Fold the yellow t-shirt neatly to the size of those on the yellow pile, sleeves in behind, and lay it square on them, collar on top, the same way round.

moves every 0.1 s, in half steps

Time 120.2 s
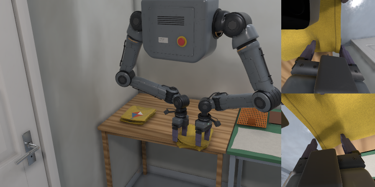C521 R576710590494600494567509574080e629624530 L547710604495600494433492426080e474628644

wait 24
R499500498 L498502497
R499490498e498490501 L498492497e500490496
R499476498e499474503 L499478498e500474496
R500462500e497462499 L499464498e499462494
R501450502e494458494 L502452499e495458491
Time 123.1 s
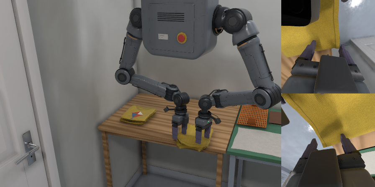C521 R576705589494600493567509574080e629619530 L546705604494600494433492426080e474623643

R498448501e494458494 L502448499e495458491
R500458500e499460498 L499456498e499458498
R500462500e500460500 L500460500e501460502
R501462502e500460500 L501462502e501460502
R500460500e501460502 L500462500e500460500
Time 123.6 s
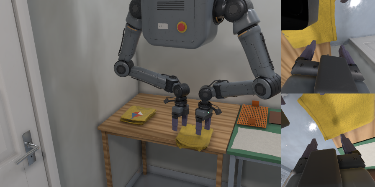C521 R576692590494600493567509574080e628607529 L546692604494600494433491426080e473611642

R500462500e503460501 L500462500e500460500
R500468500e505460504 L500468500e505460504
R500482500e509468507 L500482500e507470508
hold
hold
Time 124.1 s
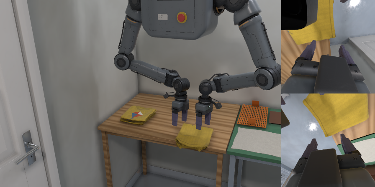C521 R576685590494600494567509574080e629599531 L546686604494600494433491426080e474602643

L500498500
hold
hold
B498499501
B490497504
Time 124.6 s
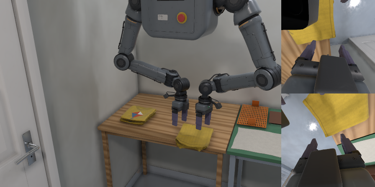C521 R576685590494600493567509574080e629599530 L546685604494600494433491426080e474603643

B479495508
B468492512
B458489515
B451487518
B445485520
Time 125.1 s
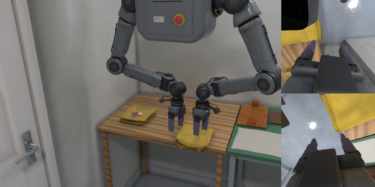C521 R568685573494600493563509577080e625599516 L538685586494600493437491423080e464603621

B441484522
B439483523
B439483523
B441484522
B444485521
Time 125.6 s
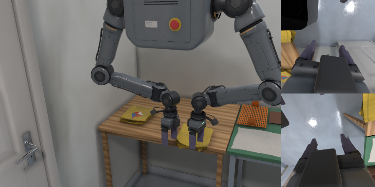C521 R558685545495600493557509582080e618599490 L527685555495600493443491418080e449603581

B450487519
B458489516
B467491512
B477494509
R501500502 B488497505
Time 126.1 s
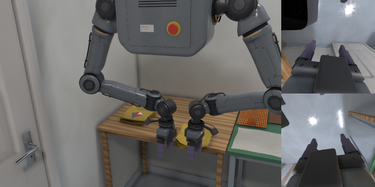C521 R552685521495600492551509585080e616599474 L520685529495600492449491415080e442603554

hold
hold
hold
hold
hold
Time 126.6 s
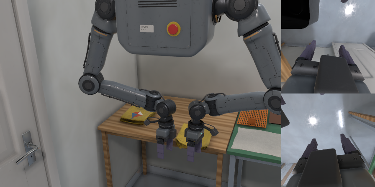C521 R552685521495600492551509586080e616599473 L520685529495600493449491414080e441603553

hold
R500502504502500499500 L501502506502500499500
R502502511505500497500 L503502512505500497503
R503504517507498496500 L506504522507498496500
R502506524509498495503 L507506528509498495500
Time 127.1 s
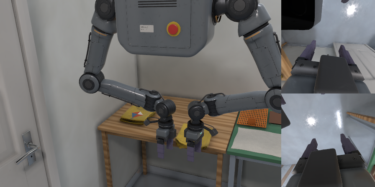C521 R552686522497600495551506586080e618599476 L520686531497600495449494414080e442602558

R503508529513498495500 L509508534512498493500
R504510535517496493505 L510510541516496491500
R508512537517496490500 L513512546517496493500
R505512536517496490500 L511512547517496493504
R505512536518496492500 L511514542517496490500
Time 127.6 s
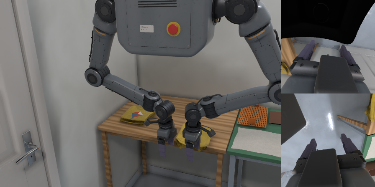C521 R553689532505599510548488587085e625597492 L524689543504599510452511413087e447600574

R505514536518496492503 L511514542517498490500
R507514535517496493500 L513514541517498490500
R509514534516496491500 L512514540517496490500
R509514532517498490500 L512514540517496490500
R509514532518498492500 L512514537518496492503
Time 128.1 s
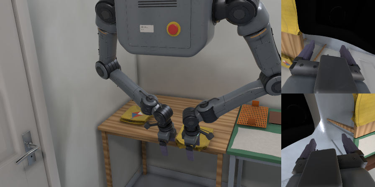C521 R555693542513595527543470585088e625595511 L527693555514595527457531415087e458596588

R511516531518496492500 L513516534518496492500
R513516530517496490500 L514516531517498490500
R512516528517498490500 L514516531516498491500
R512516528518500492500 L514516531517498493500
R513516527518500492500 L514518529518500492500
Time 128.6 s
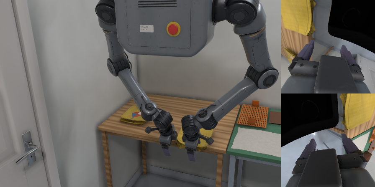C521 R559698550521588544538452579088e618594525 L531698564520588543463548420090e471595592

R513518527518500492500 L514518529518500492500
R512520528517500493500 L513518527518500492500
R511520526516500491500 L512520525518500492500
R511520523517500490500 L512522525518500492500
R511522523518500492500 L510522524517500493500
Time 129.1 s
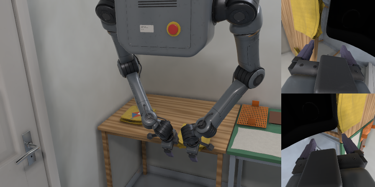C521 R562703558528577558533436569088e607596530 L535703572528577558468564431090e483597587

R511522523518500492500e459524478 L511522523517500493500
R511522523518500492500e458530460 L511522523518500492500e513522451
R511522519517500493500e455526459 L510522517518500492500e501526439
R508520518517500493500e454522462 L506520515517500493500e499524438
R506518518515500494500e455518466 L507518517513500495500e500518444
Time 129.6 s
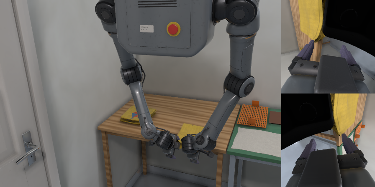C521 R565709565533563570527423557088e595603522 L538709578533563570473577443090e486602573

R505514513510500494500e462514471 L505514513511500496500e501514453
R505510509507500496500e472510477 L503510510509500495500e500510461
R503508505505500497500e480506482 L502506503505500497500e499508470
R502502503e487504489 L501502502
R501500502
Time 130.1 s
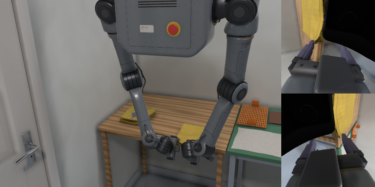C521 R566712567535557574524418552088e587605516 L538712580535558574476582448090e486605564

hold
hold
R503502505 L501502506
R505502513 L505502513
R509502520e499502494 L510502522e496502493
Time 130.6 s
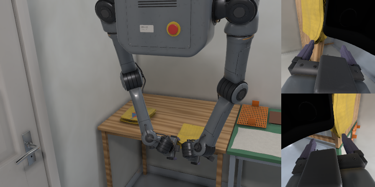C521 R567712568535557574524418552088e587605516 L539712581535558574476582448090e486605564

R511502526e497504490 L512504528e493504488
R513504527e496502493 L511504526e496502493
R514502531e495502496 L515502530e500500496
R514502531e495502496 L515502530e501502495
R512502528e494500497 L513502527e500502493
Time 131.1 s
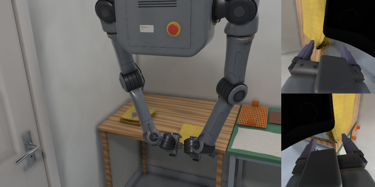C521 R570713576535557574524418552088e586606514 L542713589535557574476582448090e485606562

R512500528e493500500 L512500528e503500494
R512500528e493500500 L512500528e503500494
R512500525e494500501 L512500525e507500496
R511500523e496500505 L511500523e507498500
R511500523 L511500523
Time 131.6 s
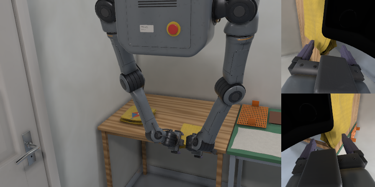C521 R574713584535557574524418552088e584606515 L546713597535558574476582448090e487606561

R512498525 L510498524
R510498522 L510498522
R508498518 L508496518
R504494511 L507492512
R502490508500500500497 L502490508500500500497
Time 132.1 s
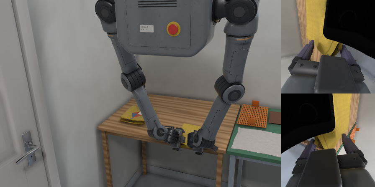C521 R577712589535557574524418552088e585605517 L549712602535558574476582448090e488605564

R502486503 L500488504
R501484502 L502484503
R501484502 L501484502
R501486502 L500488500500500500489
R499490498500500500490 L498490497
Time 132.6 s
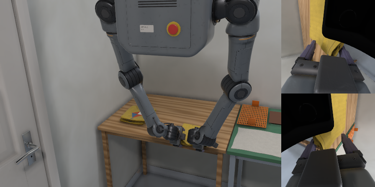C521 R577708590535557574524418552085e592604518 L549708603535558574476582448076e484604569

R500492496500500500487 L498492497500500500496
L499494498
R499496498 L501496497
hold
hold
